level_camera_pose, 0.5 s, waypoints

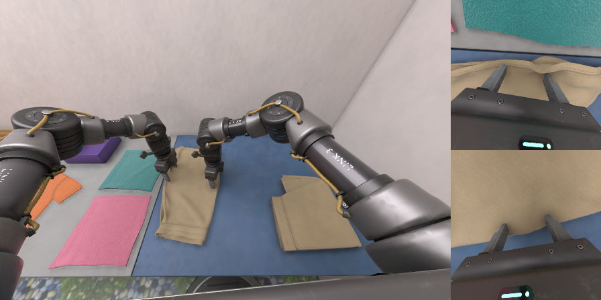R -51 604 400, 0 100 -1, 17 0 99, 76. L -265 605 437, 0 100 0, 16 0 99, 76. Base. Camera 625, 0 72 70, 100 0 0
R487651350500600499517500599076 L434651359500600500516500599076 B500500500

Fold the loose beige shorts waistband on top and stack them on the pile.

R487653350 L434653359
